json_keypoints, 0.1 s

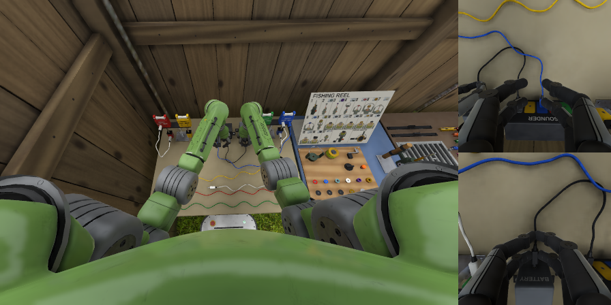R 544 -115 40, -3 0 -100, -4 100 0, 0, tips 18 -3 147, 18 6 148, -18 11 145, -18 -11 145. L 510 30 101, 1 -1 -100, 1 100 -1, 22, tips 18 19 147, 18 -19 146, -18 -19 147, -18 19 147. Base. Camera 97 -3 816, 44 -2 -90, -4 -100 0
{"right": {"points": [547.8, -115.3, 160.0, 544.3, -125.0, 40.0, 543.4, -105.0, 40.1], "thumb": [18.4, -2.8, 146.7], "index": [18.4, 6.1, 147.7], "middle": [-18.4, 11.0, 145.4], "ring": [-18.4, -10.6, 145.0]}, "left": {"points": [508.5, 30.5, 221.0, 510.4, 50.8, 100.9, 509.9, 8.7, 101.1], "thumb": [18.2, 18.7, 146.7], "index": [18.4, -19.3, 146.3], "middle": [-18.4, -19.2, 146.9], "ring": [-18.4, 19.1, 146.5]}, "base": [0.0, 0.0, 0.000]}

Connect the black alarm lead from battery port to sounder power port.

{"right": {"points": [551.6, -115.7, 159.9, 548.1, -125.5, 39.9, 547.2, -105.2, 40.0], "thumb": [18.3, 37.4, 112.2], "index": [18.4, -46.4, 93.6], "middle": [-18.4, -39.0, 101.4], "ring": [-18.4, 38.6, 100.9]}, "left": {"points": [508.2, 30.5, 221.2, 510.1, 50.8, 101.1, 509.6, 8.6, 101.3], "thumb": [18.2, 18.8, 146.7], "index": [18.4, -19.4, 146.3], "middle": [-18.4, -19.5, 146.9], "ring": [-18.4, 19.6, 146.5]}, "base": [0.2, 0.0, 0.000]}
